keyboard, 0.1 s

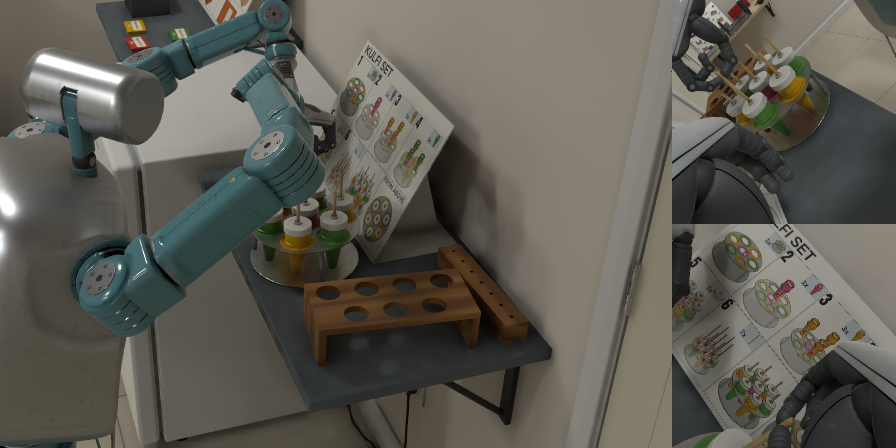R -10 878 1620, 8 100 6, 80 -10 59, 0, tips 17 36 106, 19 54 108, 7 44 69. L -83 922 1831, 0 100 0, -31 0 95, 54, tips 15 -12 124, 22 -81 125, 4 -81 125. Base. Camera 1055, 2 53 85, 100 -3 0

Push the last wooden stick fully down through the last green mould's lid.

R> f7
